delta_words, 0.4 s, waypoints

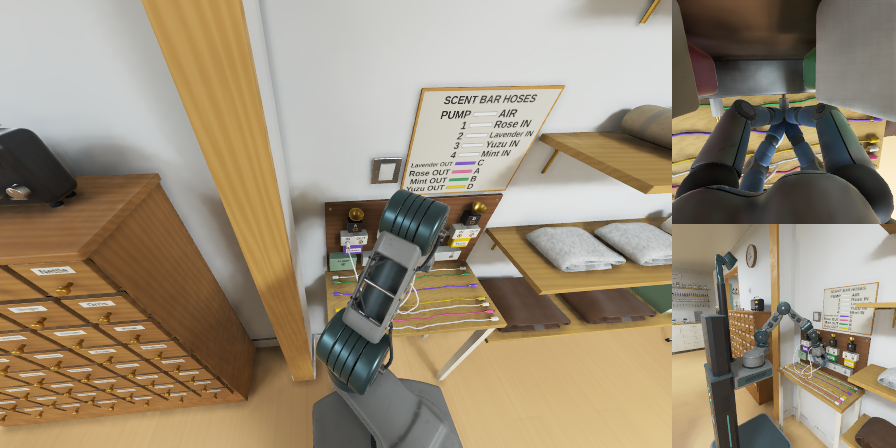R 300 703 556, 14 95 29, 76 9 -65, 7, tips 0 -14 155, 15 0 156, 0 12 159, -9 0 158. Base. Camera 809, 0 66 75, 100 0 0

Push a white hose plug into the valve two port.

R left 1 up 2 away 4 tipaway 1 close 7t500527481i460500467m500454460r543500460 B500500500
